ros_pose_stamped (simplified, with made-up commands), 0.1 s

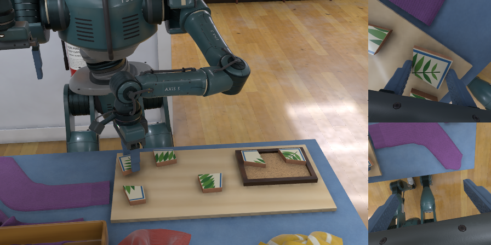R 366 -226 270, 0 0 -100, 0 -100 0, 110. L 435 27 43, 0 -1 -100, -97 -26 0, 58. Base. Camera 1341 16 738, -83 14 -55, 17 99 -1
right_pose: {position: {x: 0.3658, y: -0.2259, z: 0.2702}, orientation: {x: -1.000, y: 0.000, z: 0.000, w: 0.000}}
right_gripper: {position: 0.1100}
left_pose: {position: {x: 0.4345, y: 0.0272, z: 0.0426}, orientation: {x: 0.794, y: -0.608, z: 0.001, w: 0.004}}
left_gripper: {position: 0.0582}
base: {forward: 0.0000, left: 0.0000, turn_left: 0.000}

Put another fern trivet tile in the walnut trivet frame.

right_pose: {position: {x: 0.3657, y: -0.2258, z: 0.2703}, orientation: {x: -1.000, y: 0.000, z: 0.000, w: 0.000}}
left_pose: {position: {x: 0.4379, y: 0.0408, z: 0.0666}, orientation: {x: 0.812, y: -0.583, z: 0.002, w: 0.004}}
left_gripper: {position: 0.0463}
base: {forward: -0.0001, left: 0.0000, turn_left: 0.000}
